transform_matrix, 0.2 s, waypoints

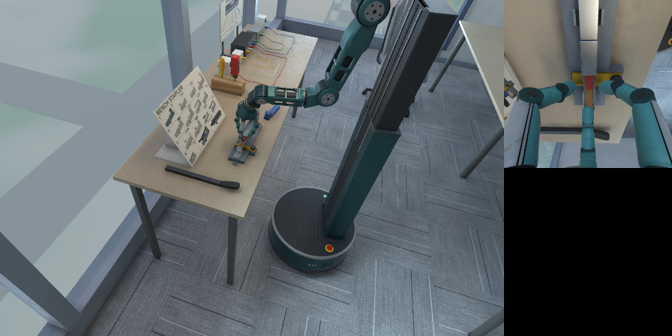R 469 17 97, 5 14 -99, -74 67 5, 39, tips 0 -28 153, 24 14 153, -25 15 153. Base. Camera 382 1120 1024, 2 -69 -72, -99 -10 7
matrix: -0.674 -0.737 0.054 0.469 -0.726 0.674 0.136 0.017 -0.137 0.052 -0.989 0.097; gripper: 0.039; thumb: 0.000 -0.028 0.153; index: 0.024 0.014 0.153; middle: -0.025 0.015 0.153
base: 0.000 0.000 0.000

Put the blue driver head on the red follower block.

matrix: -0.699 -0.681 0.217 0.461 -0.686 0.724 0.063 -0.016 -0.200 -0.105 -0.974 0.131; gripper: 0.054; thumb: 0.000 -0.036 0.153; index: 0.031 0.017 0.153; middle: -0.030 0.018 0.153
